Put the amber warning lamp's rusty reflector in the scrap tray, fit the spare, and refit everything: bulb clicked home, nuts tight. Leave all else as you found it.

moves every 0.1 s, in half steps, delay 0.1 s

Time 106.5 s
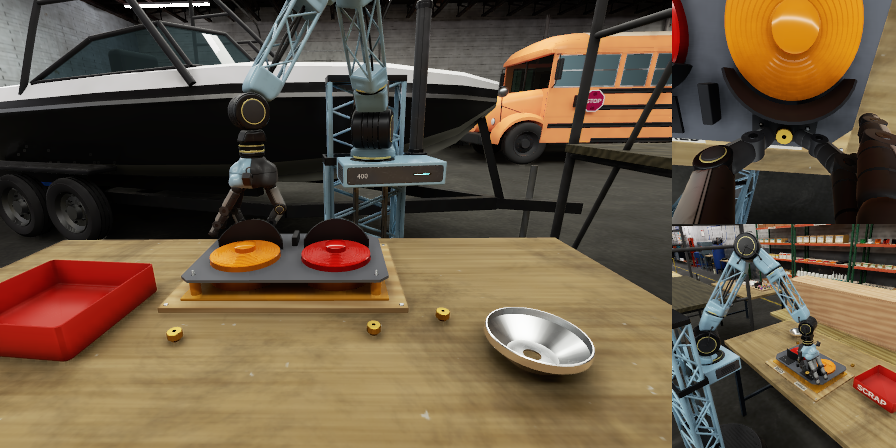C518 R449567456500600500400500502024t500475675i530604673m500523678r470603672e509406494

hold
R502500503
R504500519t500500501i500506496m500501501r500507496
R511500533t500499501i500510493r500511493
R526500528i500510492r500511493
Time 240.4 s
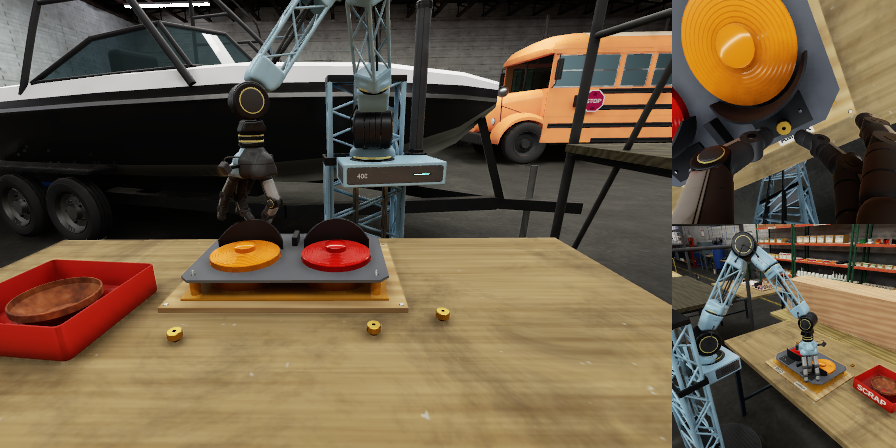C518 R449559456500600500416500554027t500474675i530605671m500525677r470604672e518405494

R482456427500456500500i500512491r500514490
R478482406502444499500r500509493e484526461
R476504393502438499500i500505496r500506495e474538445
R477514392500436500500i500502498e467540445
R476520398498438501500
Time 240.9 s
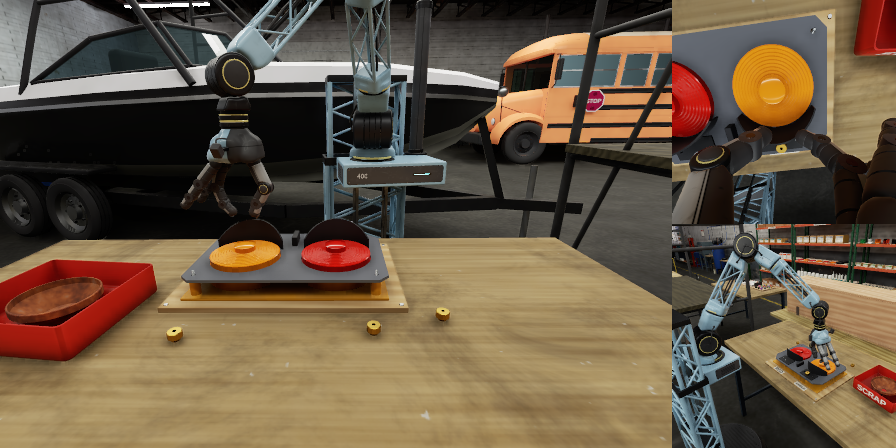C518 R444550435500600501401500514031t500472676i530624658m500526678r470623658e516408489

R477526400497438499500
R477532400497438499500i500503497
R475532401498440501500
R476532398498440501500
R479534398498440501500
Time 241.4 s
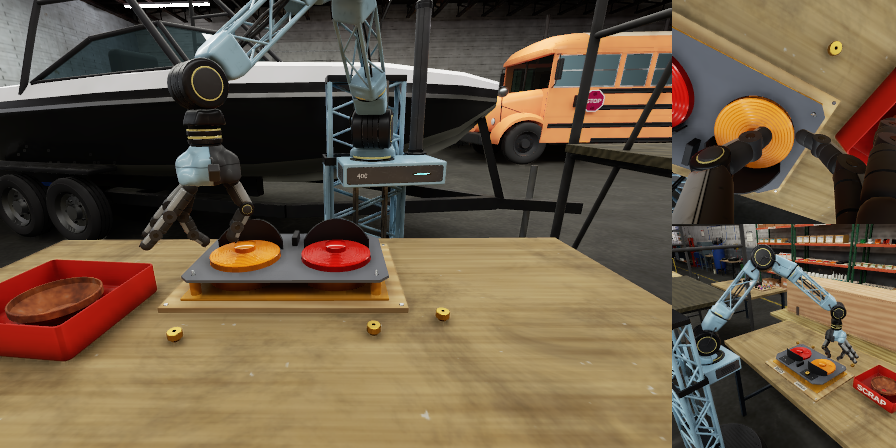C518 R438557408500600501409500458031t500472676i530622659m500526678r470624657e505421475

R478538401497440499500
R477542404497442499500
R479550410496446500500
R479556419497452502500
R485550439498464501500
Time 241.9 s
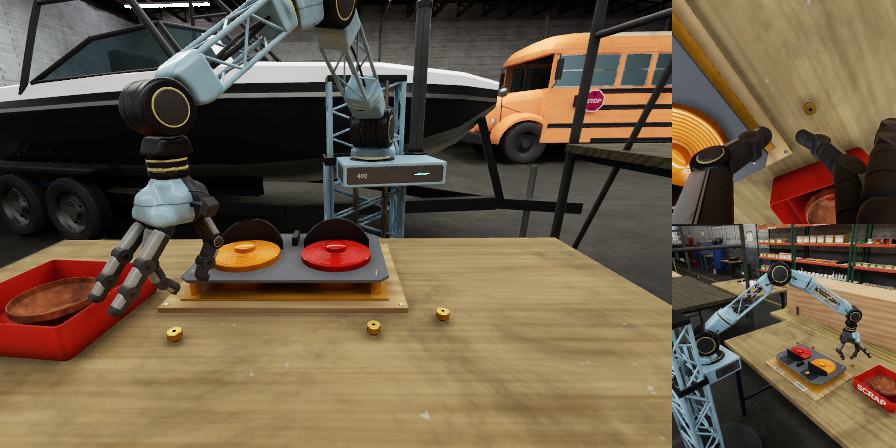C518 R432567382500600501444501417031t500472676i530622659m500526678r470624657e493441462

R489538455498474501500
R494520478
R499506494497496499500
hold
hold
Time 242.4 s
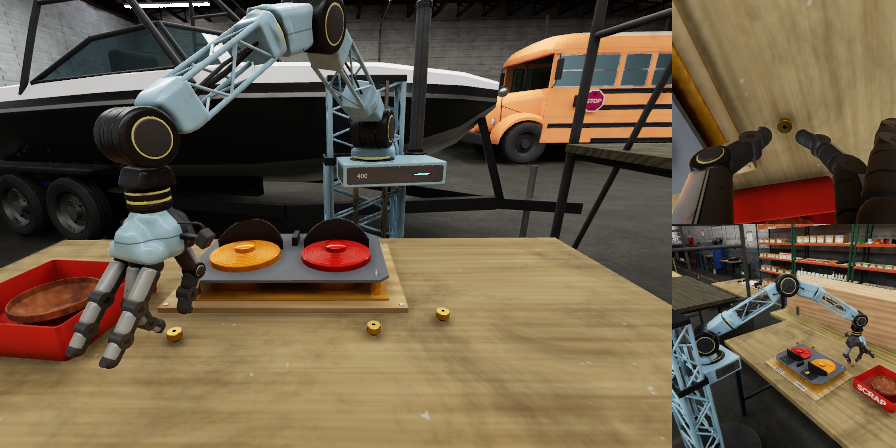C518 R429575372500600500463500407031t500472676i530622659m500526678r470624657e488452456

R501516497498494501500
R501530495498486501500
R501536497
R500528500500496500500
R501516502
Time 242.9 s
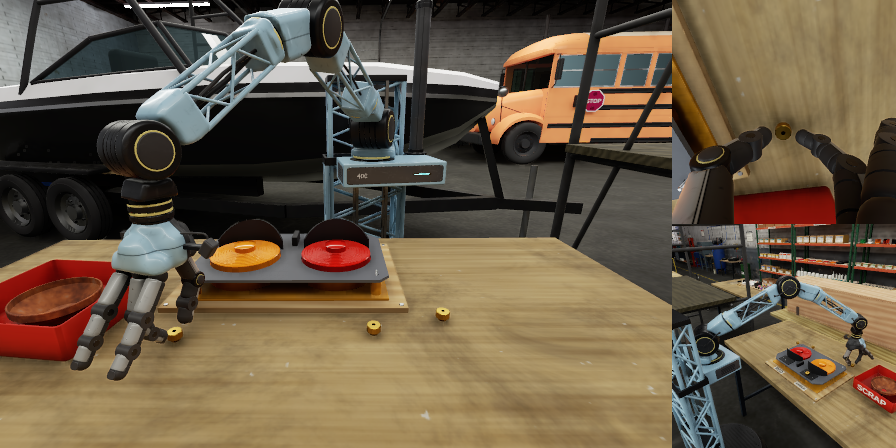C518 R429581372500600500469500405031t500472676i530622659m500526678r470624657e486455456

hold
hold
hold
Rt500502500i500502498m500498500
Rt500505500m500495500
Rt500505500m500495500
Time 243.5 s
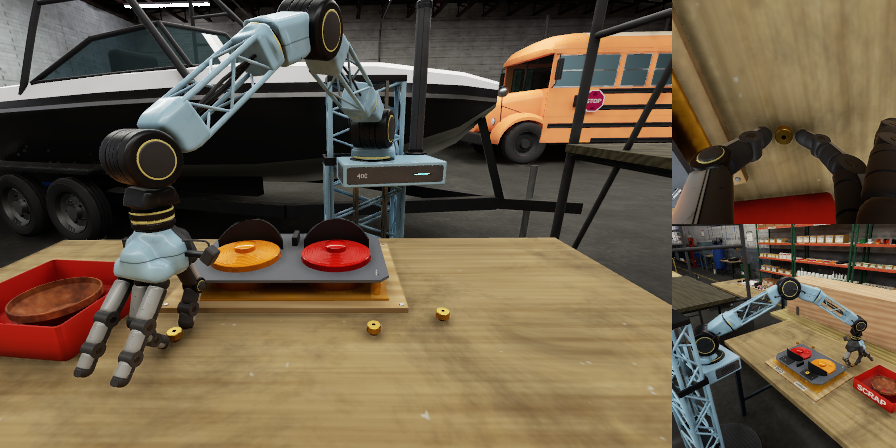C518 R429583372500600500469500405029t500472676i530622659m500525678r470624657e486456455

Rt500505500m500495500
Rt500502499m500497499
Rt500505498i500501499m500492497r500497503
Rt500508497i500497502m500487495r500493506
Rt500509497i500493505m500486495
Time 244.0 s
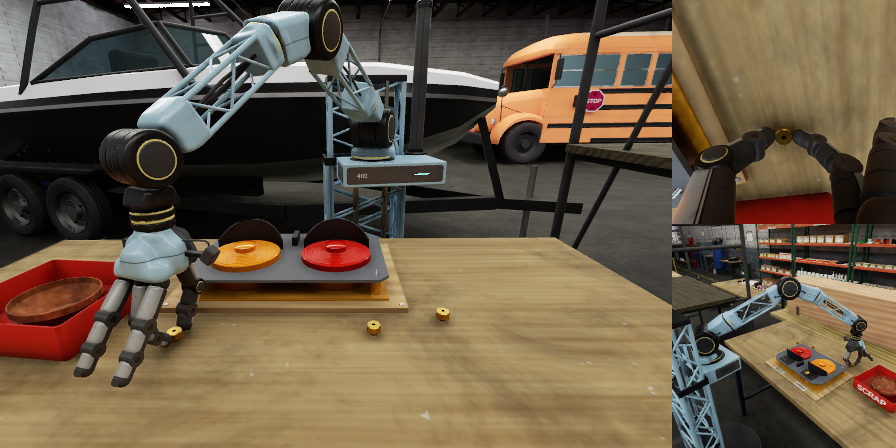C518 R429583372500600500469500405021t500476676i530621661m500521678r470624658e486456455

Rt500509497i500492506m500486495r500492506
Ri500495504r500492506
Rt500509497i500498501r500492506
Rr500492505
Rr500492505
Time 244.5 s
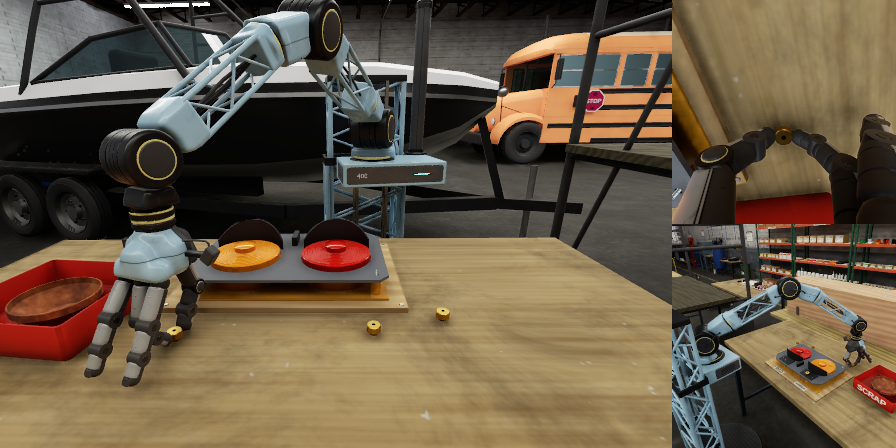C518 R429583372500600500469500405020t500477675i530607671m500520677r470612667e486456455

R500498500i500502498r500492505
R500486500500498500500r500492505
R500470504500494500500
R499452522500472500500
R496438540500448500500
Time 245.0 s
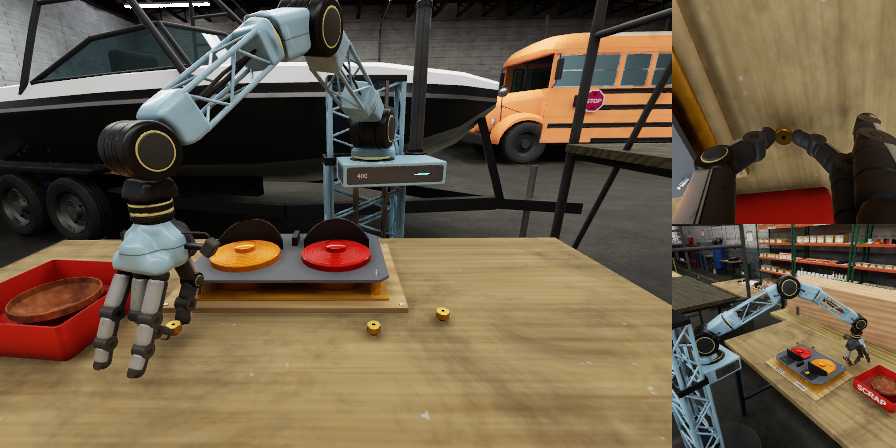C518 R429579373500600500473500404020t500477675i530602674m500520677r470601674e486454456

R494430552501432502500
R495432557501426502500
R495444557500422500500
R494458560502422499500
R496476559503422501500
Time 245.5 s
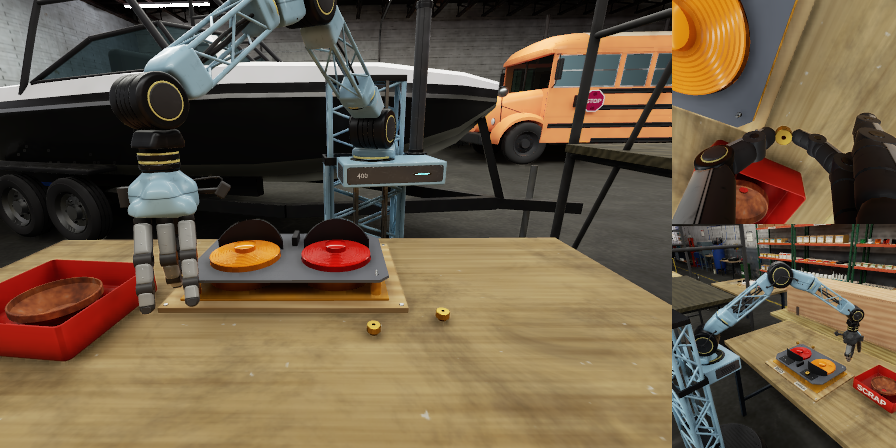C518 R428562387500600499538499407020t500477675i530602674m500520677r470600675e482436470

R496490556503422501500
R496500556502424499500
R494504552502430499500
R495514538500450500500
R498520520500470500500
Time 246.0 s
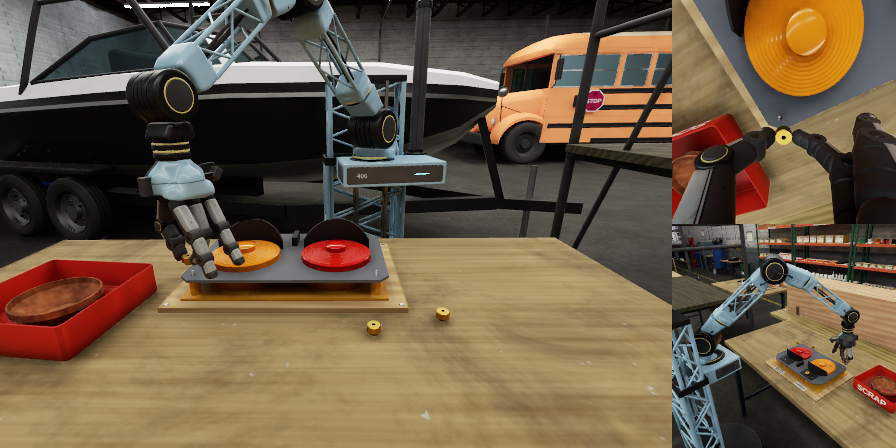C518 R427561401500600500588500452019t500477675i530602674m500520677r470600675e476428484

R501518509
hold
hold
hold
R500502500500500500500
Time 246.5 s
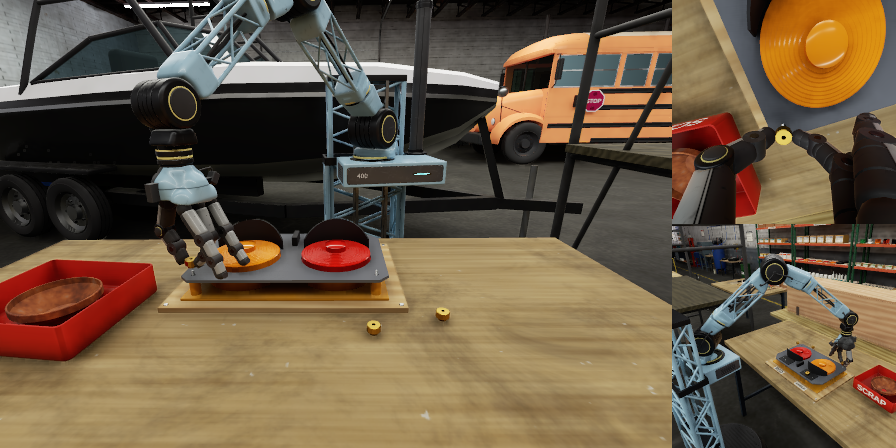C518 R427564403500600500591500459019t500477675i530602674m500520677r470600675e473428485

R501504502
R499508503
R498512501
R500512500
R500510500
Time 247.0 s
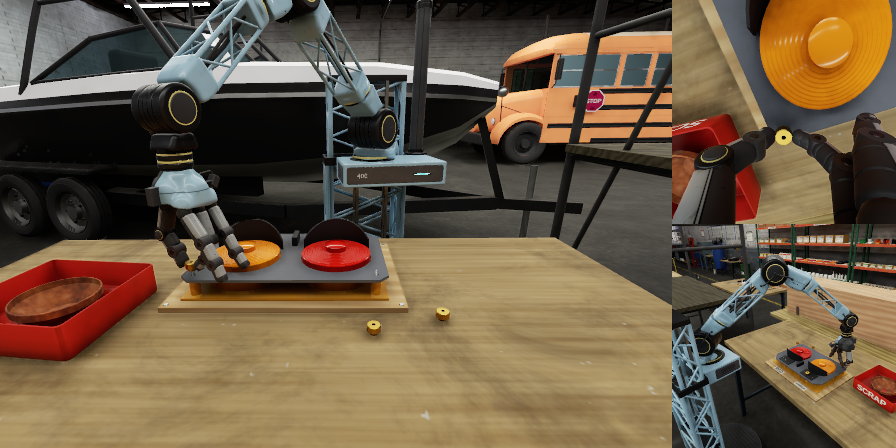C518 R427566403500600500591500459019t500477675i530602674m500520677r470600675e473428485

R501510502
hold
hold
hold
R500502500500540500500
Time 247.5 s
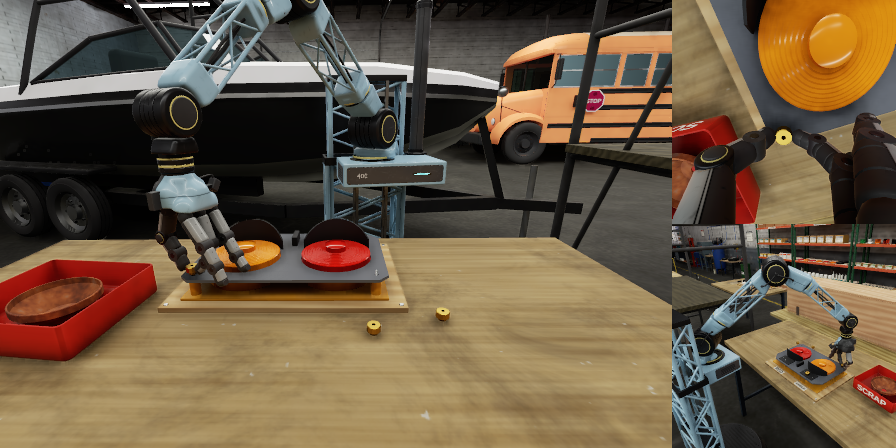C518 R427568403500600500591500459019t500477675i530602674m500520677r470600675e473429484

R500502500500582500500e538498475
R503500501500600500500
R503500501500600500500
R502502499500600500500
R502502499500592500500
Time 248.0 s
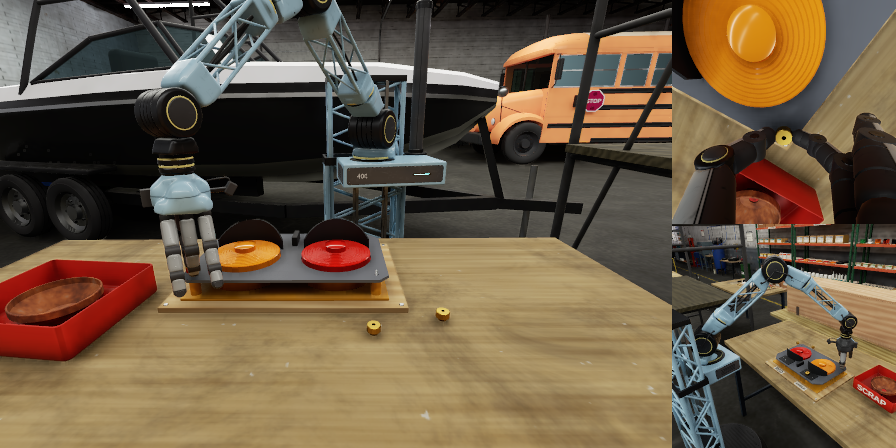C518 R427568403500600500538500408019t500477675i530602674m500520677r470600675e481429479

R503500501500558500500
R503502501500522500500
hold
hold
R501500502502496499500t500507498i500505497m500490497
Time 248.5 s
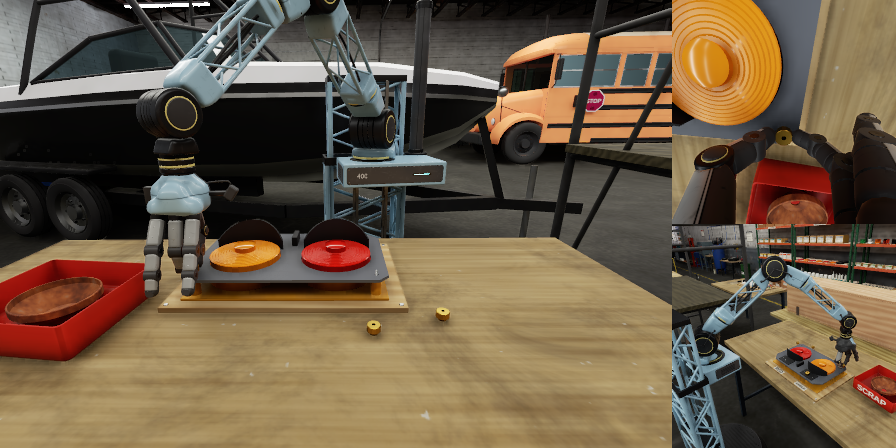C518 R427568403500600500503500400019t500477675i530602674m500520677r470600675e486429476

R501500502502494499500t500502499i500502499m500496499
R502502499500494500500t500499500i500501500m500500499
R502502499500492500500m500501500
R500500500500480500500t500499500
R500500500500468500500t500499500i500499501m500501500
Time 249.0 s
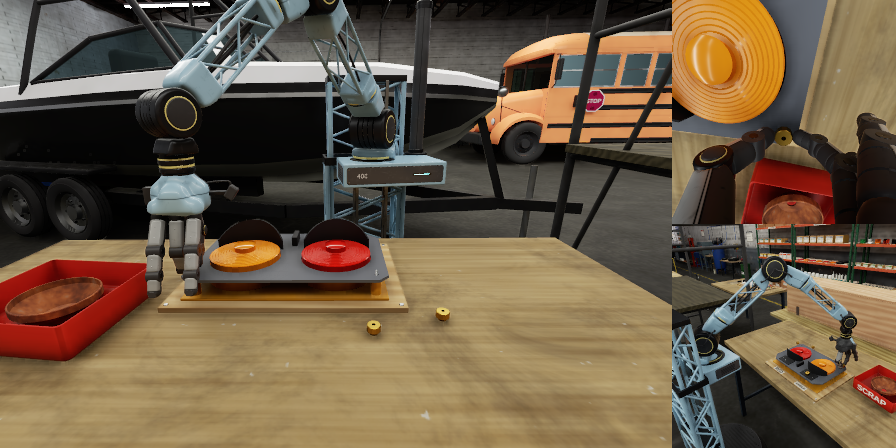C518 R427568403500600500509500400022t500476675i530602674m500522677r470600675e485429476

R500498500500462500500t500498500i500503498m500502500r500504497
R499500498500460500500t500498500i500504498
R499500498500462500500
R500500500500462500500i500506496r500505498
R502498499500462500500i500510493m500501500r500511493
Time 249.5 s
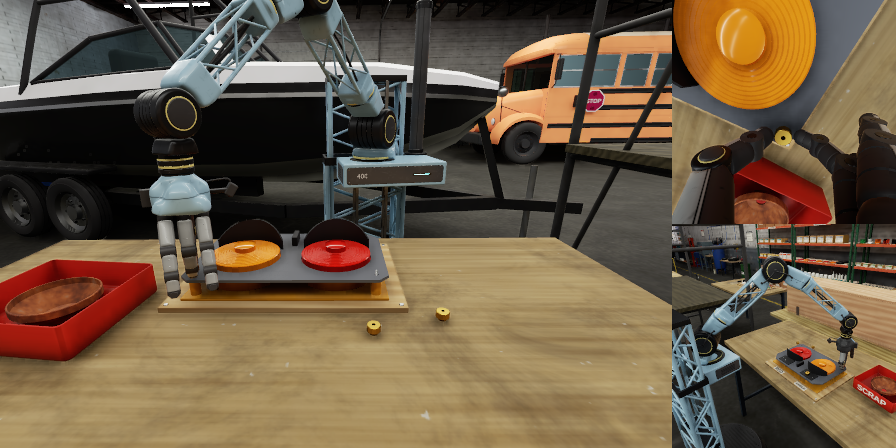C518 R427568403500600500543500410026t500474676i530605672m500524678r470604672e481429478

R502498503500462500500i500514489r500515490
R510500517500462500500i500514489
R517500532500464500500i500510491r500511491
R499498538498478501500t500499500i500507494r500507494
R480498533
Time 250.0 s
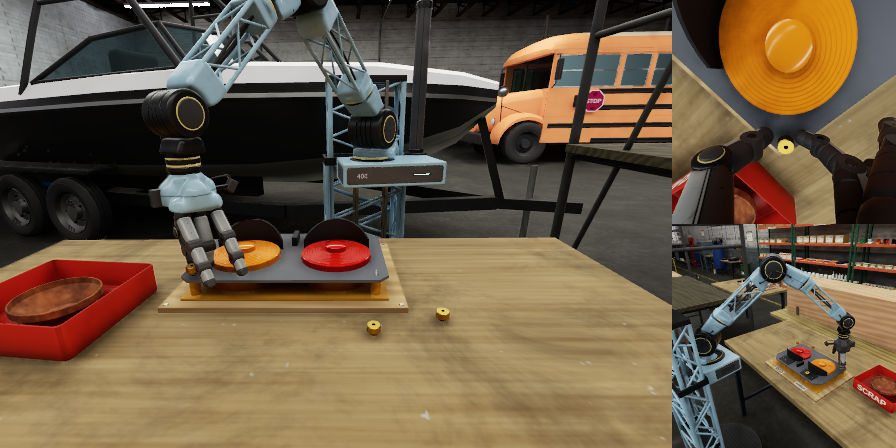C518 R429568407500600500571500429027t500473676i530621660m500524678r470620661e478427483

R481500504
R495500473r500501499
R490500460m500499500
R474500464
R460500484
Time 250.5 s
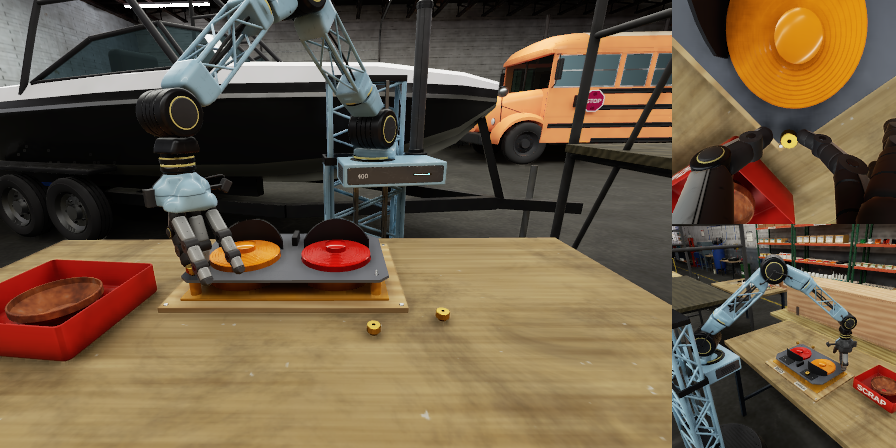C518 R425568405500600500572500430031t500473676i530624657m500528678r470624657e477428483

R457500495m500496499
R484500484m500494499
R516500465m500493499
R545500454m500497500
R551500465m500501500
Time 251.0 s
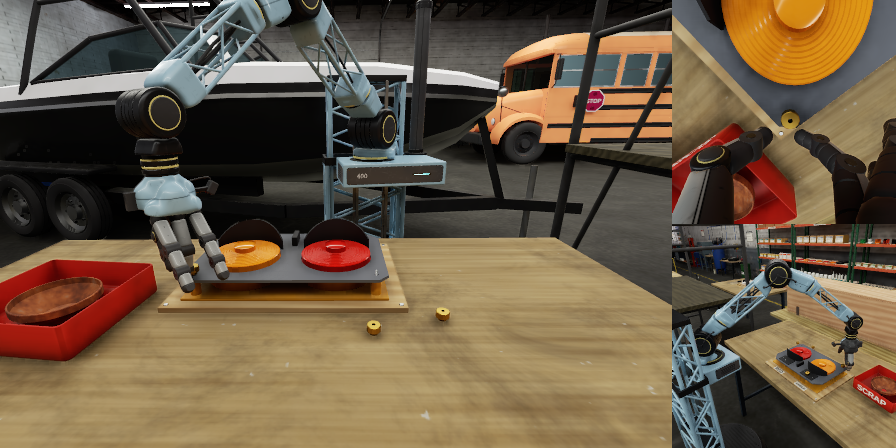C518 R422568399500600499571499430028t500473676i530624657m500524678r470624657e474432480

R529500499
R509498527
R515500540t500503500
R530500534
R543500516t500505499
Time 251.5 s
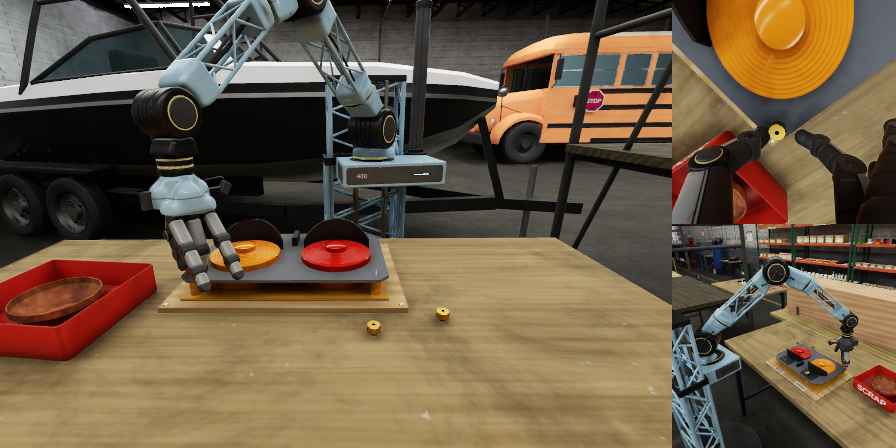C518 R428567402500600499571500430033t500469677i530624657m500525678r470624657e477430480

R544502504t500507498
R522500513t500509498
R486500532t500509498
R454500544t500507498
R448500538t500501500
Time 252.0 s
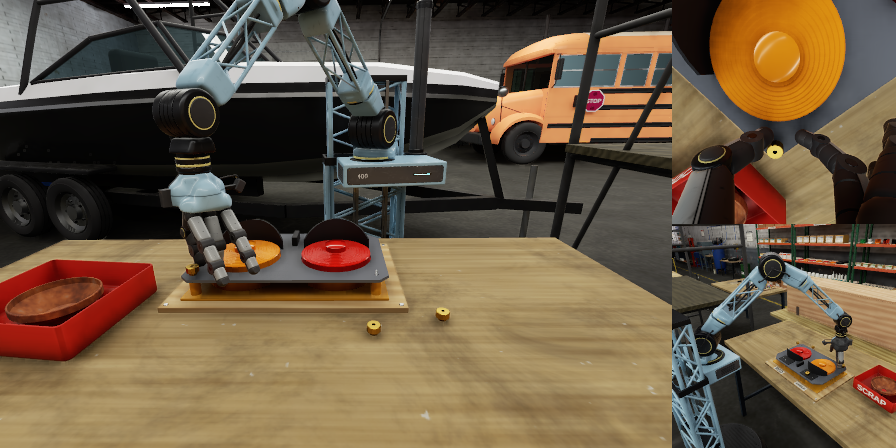C518 R432568407500600500571500430027t500475675i530624657m500525678r470624657e480425483

R470498504t500498500
R492498472t500497501
R490500460m500498500
R476502468
R463500485m500496499
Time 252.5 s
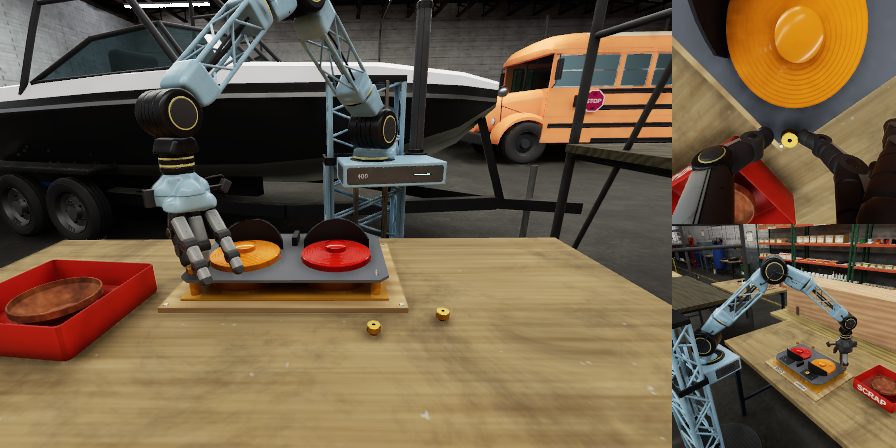C518 R425568405500600500571500430031t500474676i530624657m500528679r470624657e476428483

R459498494t500499500m500494499
R483500483m500492498
R516500465m500492498
R546500456m500497499
R553500464m500501500
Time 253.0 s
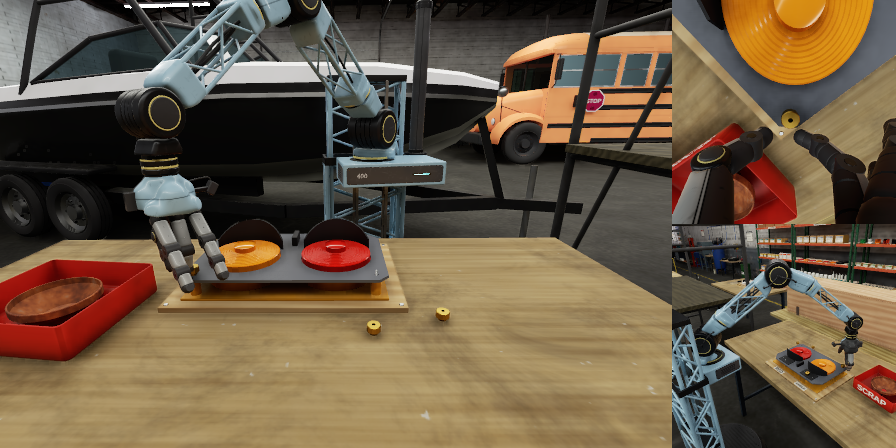C518 R422568399500600500571499430026t500473676i530624657m500523678r470624657e474433480

R531500498
R509500527m500502501
R515500540
R530500534t500504499
R546502514
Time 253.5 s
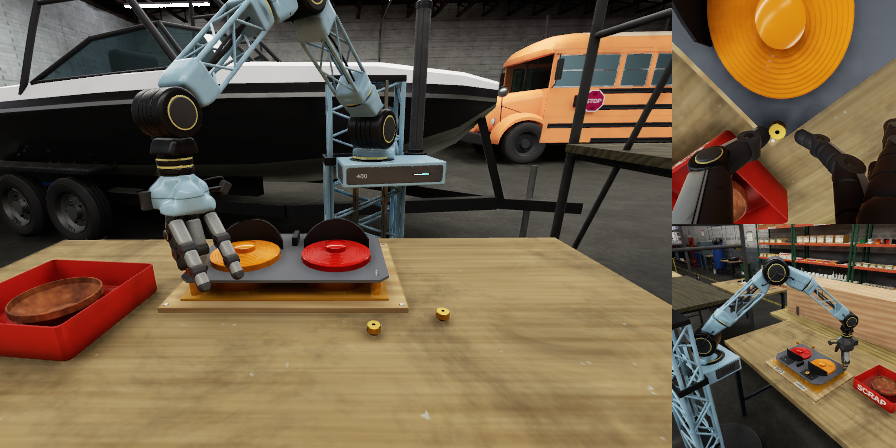C518 R428567402500600499571500430033t500469677i530624657m500525678r470624657e477430480

R546500503t500507499
R520500514t500509498
R485500533t500510498
R454500544t500506499
R450500537t500499500
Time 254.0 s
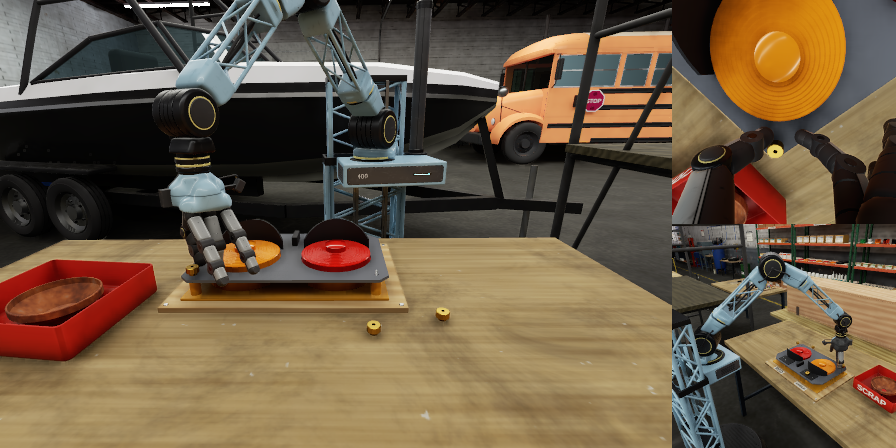C518 R432568407500600500571500430026t500475675i530624657m500525678r470624657e480425483

R470500504
R492500472
R490498460m500499499
R475500466
R461500486e489520486
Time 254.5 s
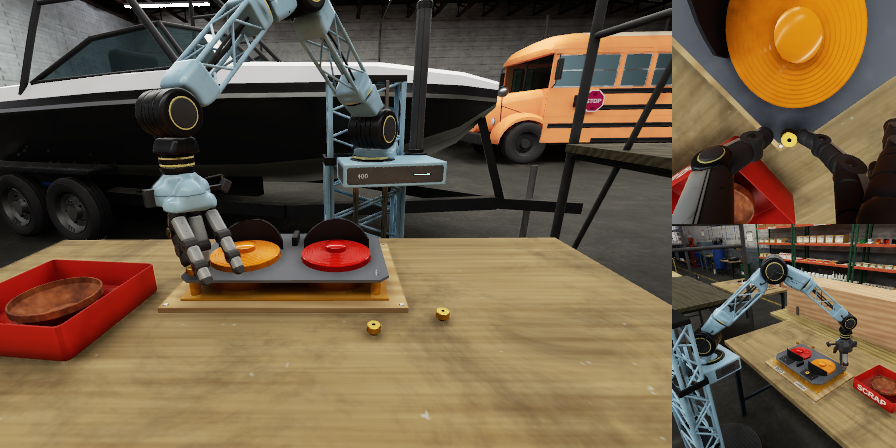C518 R425568405500600500571500430031t500473676i530624657m500528679r470624657e476428483

R459500494m500495498
R485500483m500493498
R511500468m500492498
R520500472m500498500
Rm500501501
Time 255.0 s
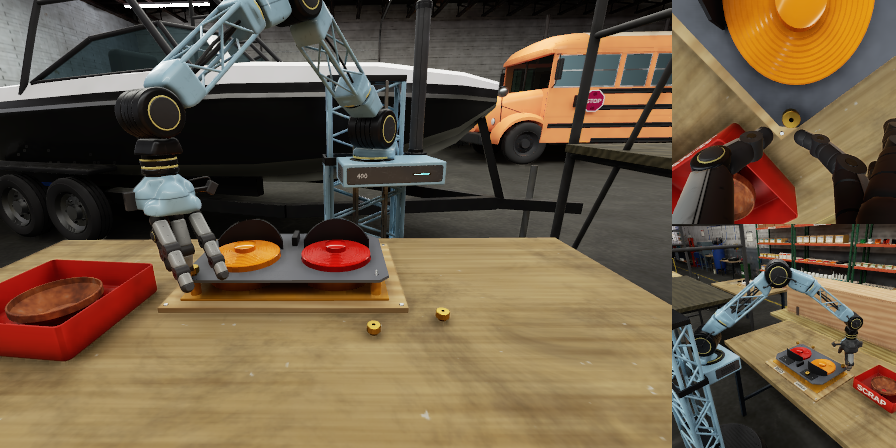C518 R422568399500600499571499430026t500473676i530624657m500523677r470624657e474432480

hold
R501498502
hold
hold
R523500484
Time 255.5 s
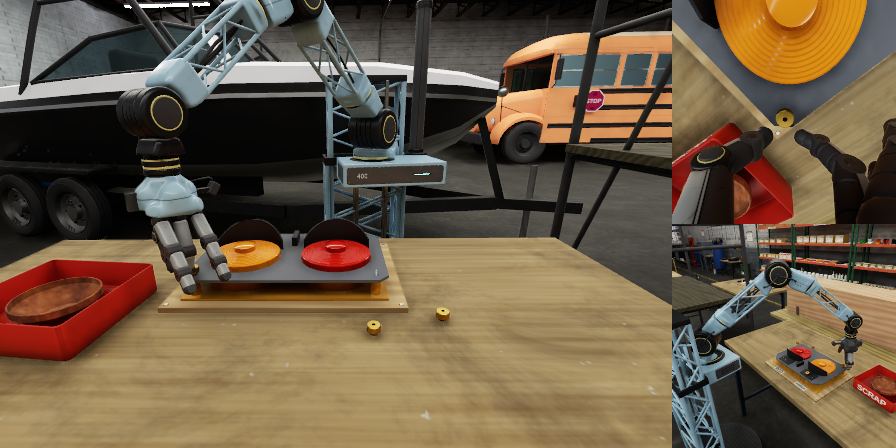C518 R422567399500600499571500430028t500473676i530624657m500524678r470624657e475433479

R543502474
R536502495
R509500527
R514500543t500502500
R531500535
